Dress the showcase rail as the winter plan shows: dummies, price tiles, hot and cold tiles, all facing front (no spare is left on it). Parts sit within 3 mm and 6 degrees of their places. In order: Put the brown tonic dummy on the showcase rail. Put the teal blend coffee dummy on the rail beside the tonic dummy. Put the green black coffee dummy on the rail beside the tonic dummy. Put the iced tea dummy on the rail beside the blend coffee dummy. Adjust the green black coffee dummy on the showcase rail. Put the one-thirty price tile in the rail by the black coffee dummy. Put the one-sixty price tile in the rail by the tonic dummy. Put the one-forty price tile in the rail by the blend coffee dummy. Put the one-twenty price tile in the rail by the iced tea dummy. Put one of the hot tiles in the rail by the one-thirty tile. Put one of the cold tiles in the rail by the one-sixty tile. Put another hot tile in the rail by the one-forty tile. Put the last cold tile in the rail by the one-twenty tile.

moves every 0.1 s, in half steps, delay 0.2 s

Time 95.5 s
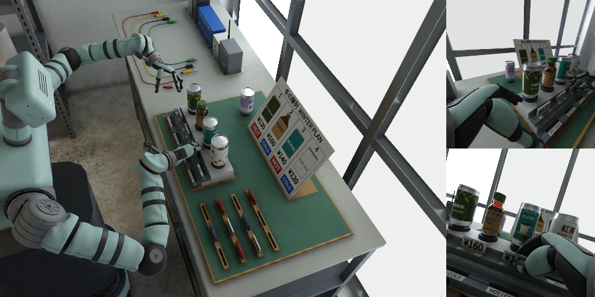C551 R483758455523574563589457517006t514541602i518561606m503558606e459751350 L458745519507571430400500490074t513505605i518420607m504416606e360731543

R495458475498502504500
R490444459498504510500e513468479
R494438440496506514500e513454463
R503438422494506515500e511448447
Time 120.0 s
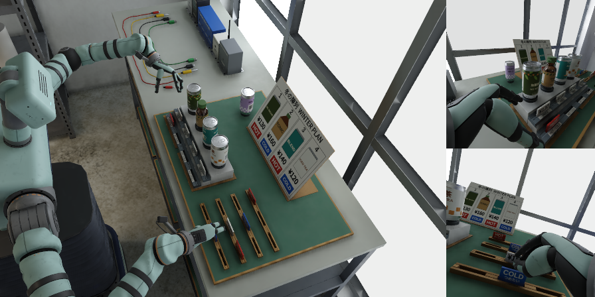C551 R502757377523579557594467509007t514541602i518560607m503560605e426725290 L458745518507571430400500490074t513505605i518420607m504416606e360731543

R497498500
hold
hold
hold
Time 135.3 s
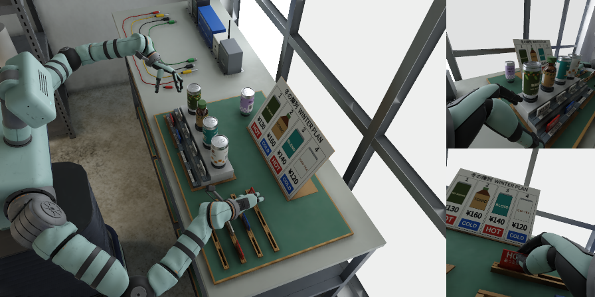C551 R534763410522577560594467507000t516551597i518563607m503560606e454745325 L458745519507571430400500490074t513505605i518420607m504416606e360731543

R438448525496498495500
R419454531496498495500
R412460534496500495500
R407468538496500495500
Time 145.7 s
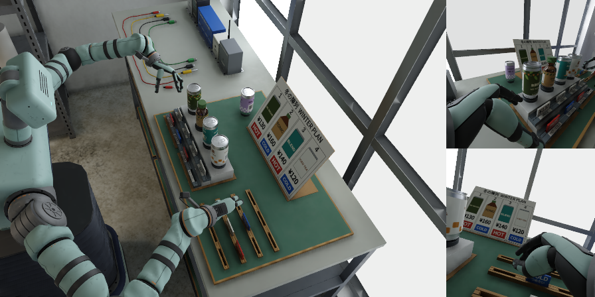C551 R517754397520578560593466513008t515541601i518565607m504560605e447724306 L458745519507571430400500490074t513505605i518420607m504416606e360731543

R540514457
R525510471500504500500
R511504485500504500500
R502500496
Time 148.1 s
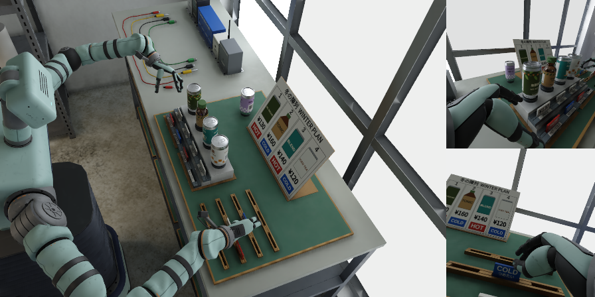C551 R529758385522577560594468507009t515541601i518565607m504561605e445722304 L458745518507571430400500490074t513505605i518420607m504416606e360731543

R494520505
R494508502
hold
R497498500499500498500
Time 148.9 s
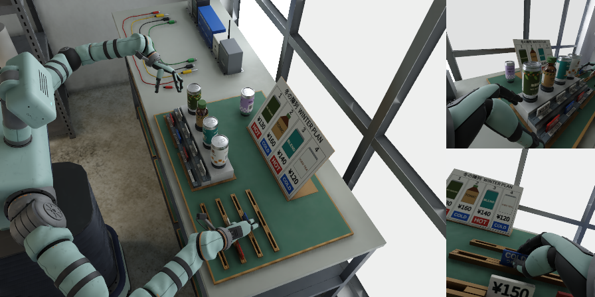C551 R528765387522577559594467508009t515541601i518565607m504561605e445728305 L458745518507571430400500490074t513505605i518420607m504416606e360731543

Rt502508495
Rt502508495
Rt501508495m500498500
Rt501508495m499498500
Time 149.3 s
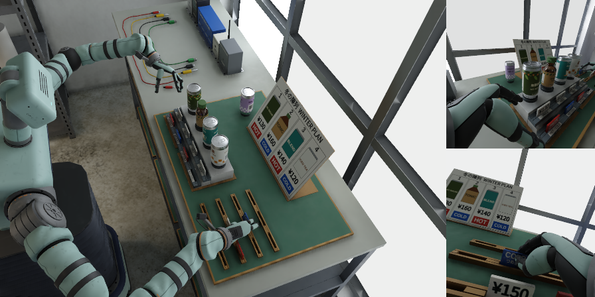C551 R528765386522577559594467508000t516548598i518561607m504560605e445728305 L458745518507571430400500490074t513505605i518420607m504416606e360731543

Rm499497500
Rm499497498
Rm500497499
Rt501506496m501497499
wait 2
R500492500
R500484500
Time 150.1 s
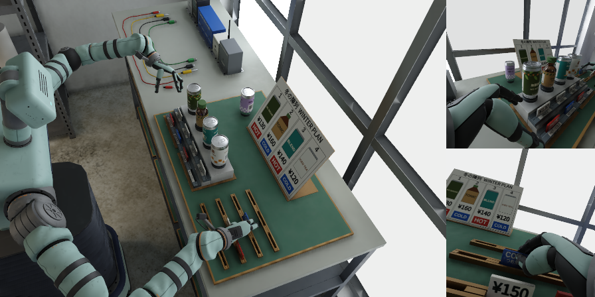C551 R528765386522577559594467508000t517550596i518562607m503560606e445728305 L458745518507571430400500490074t513505605i518420607m504416606e360731543

R496472501
R489460506499500498500
R469458525497500497500m500499500
R446464545496500493500m500499499
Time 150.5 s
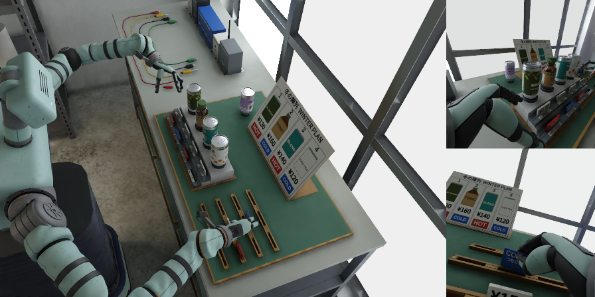C551 R528761387522578559594467508000t517551596i518562607m503559606e446726305 L459745518507571430400500490074t513505605i518420607m504416606e360731543

R431476557494498489500e502522509
R426482564494498489500t500504497e508528516
R423486567494498489500m500497499e512538524
R423488567494498489500e518544532
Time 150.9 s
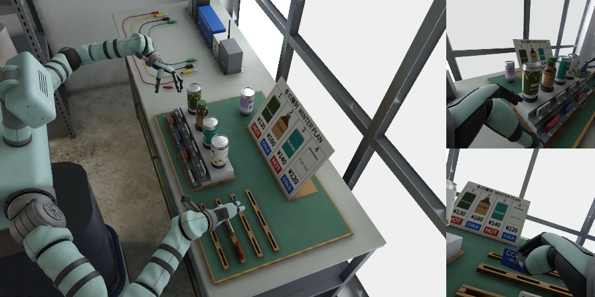C551 R516754397527578556592462509000t517552595i518563607m503560605e445727305 L458745518507571430400500490074t513505605i518420607m504416606e360731543

R426486567495498491500e523544543
R430488569496500493500e527548555
R431494573496500493500e528552568
R433502573496498495500
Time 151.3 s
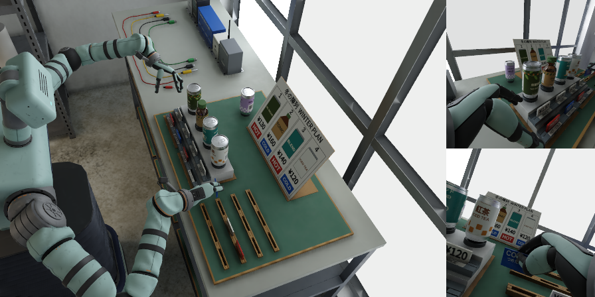C551 R500752412532578553589456512000t517552595i518563607m503560605e449736312 L459745519507571430400500490074t513505605i518420607m504416606e360731543

R443510566497498497500
R455520555497500497500
R472522539499500496500
R484520521
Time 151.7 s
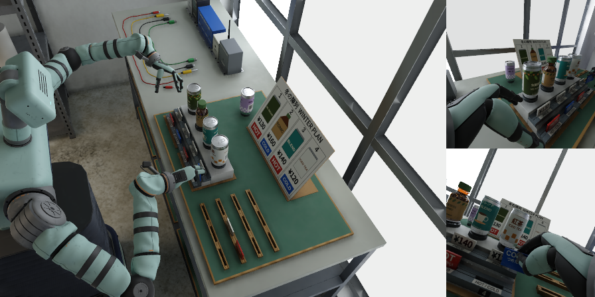C551 R487754427535578551587453513000t517552595i518563607m503560605e453748327 L458745519507571430400500490074t513505605i518420607m504416606e360731543

R492512506
R497502500500500500500
hold
hold
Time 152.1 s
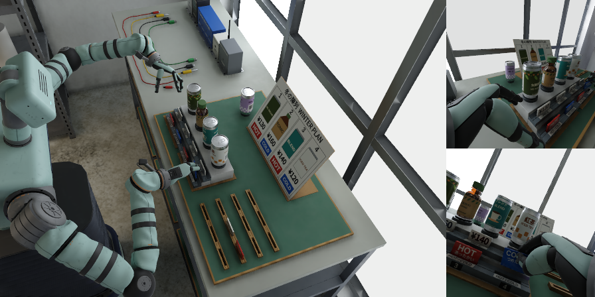C551 R484758432536578551586451513000t517552595i518563607m503560605e453755334 L458745519507571430400500490074t513505605i518420607m504416606e360731543

hold
hold
R502498496
hold
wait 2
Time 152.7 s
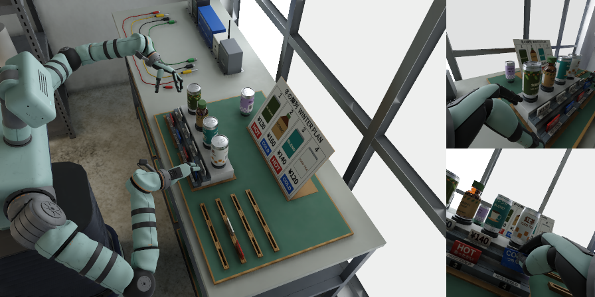C551 R484758432536578551586451513000t517552595i518563607m503560605e453754334 L458745519507571430400500490074t513505605i518420607m504416606e360731543

R497498497500488503500e508472478
R496500493498474504500
R497502490499468506500
R498502491499470506500
R498504494500482503500
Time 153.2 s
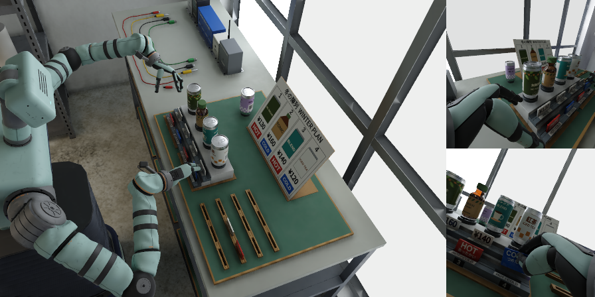C551 R484758431530579553585453522000t517552595i518563607m503560605e454749329 L458745519507571430400500490074t513505605i518420607m504416606e360731543

R497506497501494502500
R496508501
R497508503504500502500
R499508498511500504500
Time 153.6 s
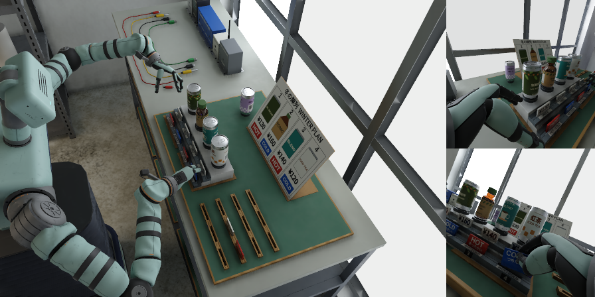C551 R483760430520580557583455534000t517552595i518563607m503560605e453744323 L458745519507571430400500490074t513505605i518420607m504416606e360731543

R501508494516500507500
R502508493518500509500
R502506493518500509500
R499500496512500505500
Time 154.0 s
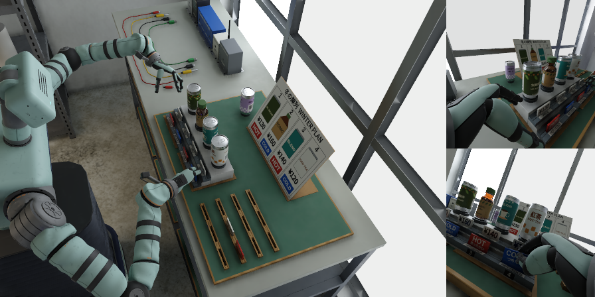C551 R483762431518576563584455531000t517552595i518563607m503559605e451747322 L458745519507571430400500490074t513505605i518420607m504416606e360731543

hold
hold
hold
hold
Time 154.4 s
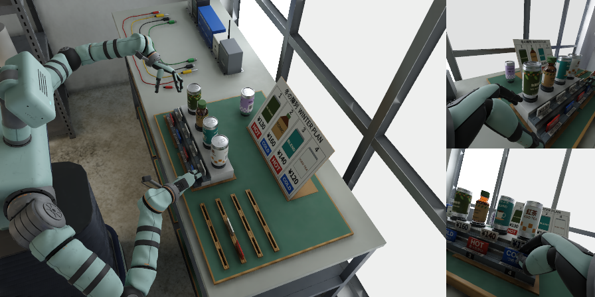C551 R483763430514571569586456527000t517552595i518563607m503559605e448750320 L458745519507571430400500490074t513505605i518420607m504416606e360731543

Rt498492505i500499500m500501501
Ri500499500m500502501
Rt498492504i500501500
Rt498493503i500501500
Rt499497501m500500499
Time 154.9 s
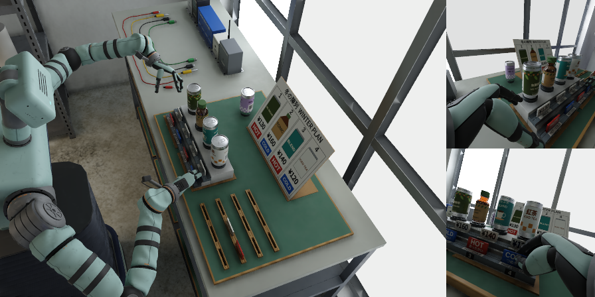C551 R483763430514571569586456527002t516547599i518562607m503560606e448750320 L458745519507571430400500490074t513505605i518420607m504416606e360731543

Rt501500500m500499499
Rt501502500
Rt500501500
Rt499499500
hold
Rt499499501
Rt500499501
Rt499486503i500492498m500495500
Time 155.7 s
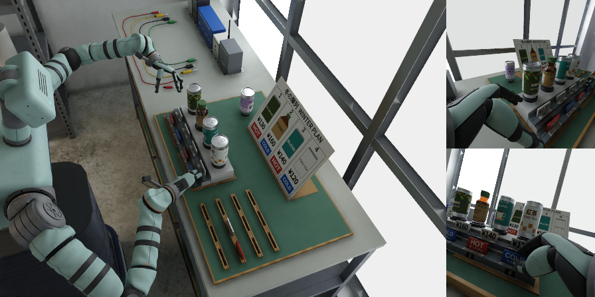C551 R483763430514571569586456527007t514542601i518563607m503560605e448750320 L458745519507571430400500490074t513505605i518420607m504416606e360731543

R500492497t499476503i500498498m500501500
R502486496t499474502i500506498m500508500
R501478494t499476501i500515499m500514500e512482498
R498472491t499484500i500513500m500513500e512476495
R487464485499498506500i500507500e509466485
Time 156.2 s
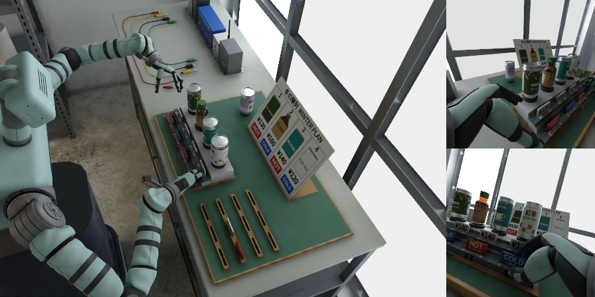C551 R484762430514571569586456527027t513521604i518561605m503561605e448749320 L458745519507571430400500490074t513505605i518420607m504416606e360731543

R473456473498496510500m500503500e504452473
R452454464497494513500e497440461
R441458460497492515500
R453472469496494514500
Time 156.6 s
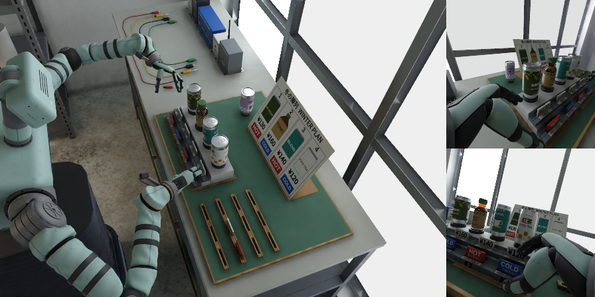C551 R481755427511572568587460528055t512506605i518573605m503573605e450741316 L459745519507571430400500490074t513505605i518420607m504416606e360731543

R472486479498496510500
R481490487499496508500
R483490486498496507500
R483490486499496506500
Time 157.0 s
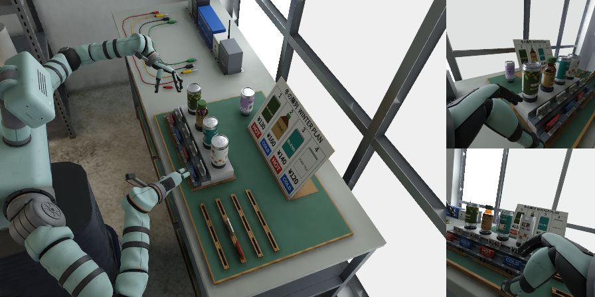C551 R471749420501574567589469533055t512505605i518573605m503573605e448730308 L458745519507571430400500490074t513505605i518420607m504416606e360731543

R480490488499496506500
R475486508500494503500e494586521
R480484498498496504500e466686544
R490492454496496517500e433680538
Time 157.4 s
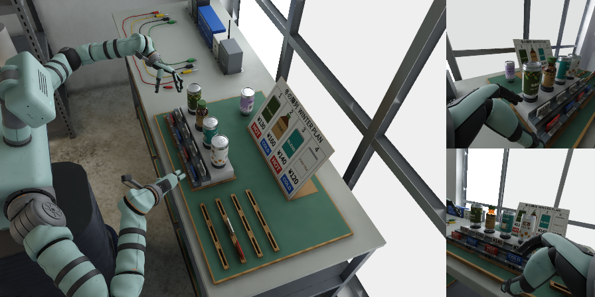C551 R467748417496575566590474535055t512505605i518573605m503573605e446725305 L458745518507571430400500490074t513505605i518420607m504416606e360731543

R488492429494492524500e443566488
R499490433494488524500e471476456
R522490442494488524500e487452459
R531492453495492519500e494464474
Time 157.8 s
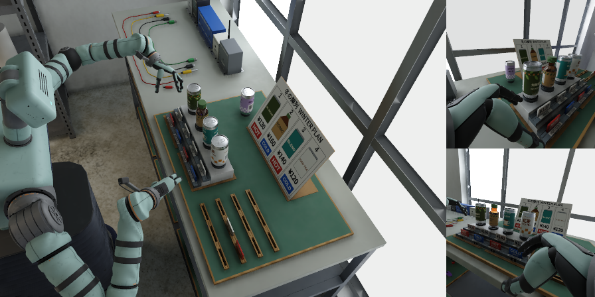C551 R464746410485575564590484540055t512505605i518573605m503573605e436753309 L459745519507571430400500490074t513505605i518420607m504416606e360731543

R529494466496494514500e500476487
R517494480
R505494493500500503500
R497498497
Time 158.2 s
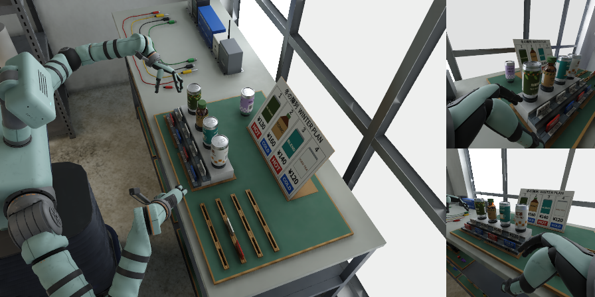C551 R469744400469574559588499547055t512505605i518573605m503573605e434745302 L458745518507571430400500490074t513505605i518420607m504416606e360731543

hold
hold
hold
hold
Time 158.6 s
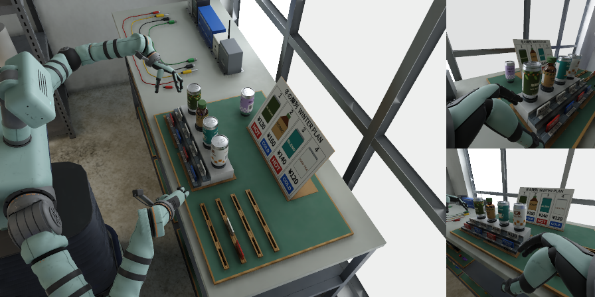C551 R470744399468574559588500547055t512505605i518573605m503573605e434744301 L458745518507571430400500490074t513505605i518420607m504416606e360731543

hold
hold
hold
hold
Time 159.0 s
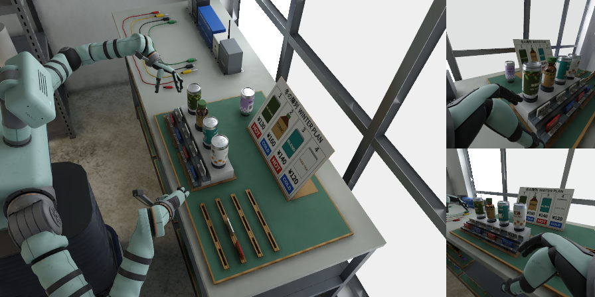C551 R470744399468574559588500547055t512505605i518573605m503573605e434744301 L458745518507571430400500490074t513505605i518420607m504416606e360731543

hold
hold
hold
hold
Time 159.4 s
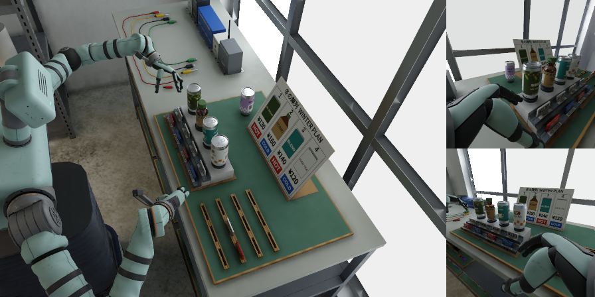C551 R470744399468574559588500547055t512505605i518573605m503573605e434744301 L458745518507571430400500490074t513505605i518420607m504416606e360731543

done
